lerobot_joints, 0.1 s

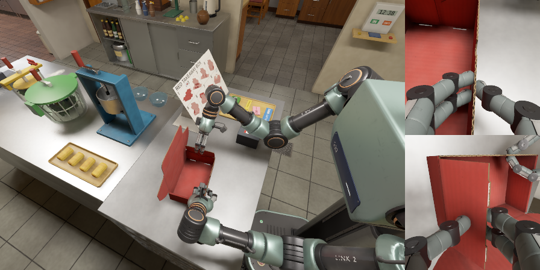R joints 30 -1 98 31 -114 -72, 565 -120 140, 16 48 -86, 0 87 48, 5, tips 0 -11 145, 12 11 148, -12 12 148. L joints 20 -6 88 45 -103 11, 511 23 59, -3 -76 -65, -100 5 -1, 0, tips 0 8 145, 12 -5 146, -12 -6 146. Torso joints 737. Base. Camera 451 344 796, 14 -63 -76, -98 -20 -1
{"right_j1.pos": 30.1, "right_j2.pos": -0.9, "right_j3.pos": 97.7, "right_j4.pos": 30.5, "right_j5.pos": -113.7, "right_j6.pos": -71.5, "right_grip.pos": 4, "right_thumb_x.pos": 0.0, "right_thumb_y.pos": -10.9, "right_thumb_z.pos": 144.8, "right_index_x.pos": 11.5, "right_index_y.pos": 11.1, "right_index_z.pos": 147.8, "right_middle_x.pos": -11.5, "right_middle_y.pos": 11.8, "right_middle_z.pos": 148.1, "left_j1.pos": 19.9, "left_j2.pos": -5.9, "left_j3.pos": 87.6, "left_j4.pos": 45.1, "left_j5.pos": -102.9, "left_j6.pos": 11.3, "left_grip.pos": 0, "left_thumb_x.pos": 0.0, "left_thumb_y.pos": 7.6, "left_thumb_z.pos": 144.8, "left_index_x.pos": 11.5, "left_index_y.pos": -4.7, "left_index_z.pos": 146.0, "left_middle_x.pos": -11.5, "left_middle_y.pos": -6.2, "left_middle_z.pos": 145.9, "t1.pos": 737.1, "forward.pos": 0.0, "left.pos": 0.0, "turn_left.pos": 0.0}

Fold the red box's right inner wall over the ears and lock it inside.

{"right_j1.pos": 28.7, "right_j2.pos": 6.8, "right_j3.pos": 96.9, "right_j4.pos": 43.1, "right_j5.pos": -109.7, "right_j6.pos": -69.8, "right_grip.pos": 16, "right_thumb_x.pos": 0.0, "right_thumb_y.pos": -22.9, "right_thumb_z.pos": 144.8, "right_index_x.pos": 11.5, "right_index_y.pos": 24.1, "right_index_z.pos": 146.8, "right_middle_x.pos": -11.5, "right_middle_y.pos": 23.8, "right_middle_z.pos": 146.1, "left_j1.pos": 19.9, "left_j2.pos": -6.2, "left_j3.pos": 87.4, "left_j4.pos": 44.8, "left_j5.pos": -102.8, "left_j6.pos": 11.3, "left_grip.pos": 0, "left_thumb_x.pos": 0.0, "left_thumb_y.pos": -14.0, "left_thumb_z.pos": 132.4, "left_index_x.pos": 11.5, "left_index_y.pos": 13.4, "left_index_z.pos": 136.4, "left_middle_x.pos": -11.5, "left_middle_y.pos": 9.0, "left_middle_z.pos": 138.3, "t1.pos": 737.0, "forward.pos": 0.0, "left.pos": 0.1, "turn_left.pos": 0.0}
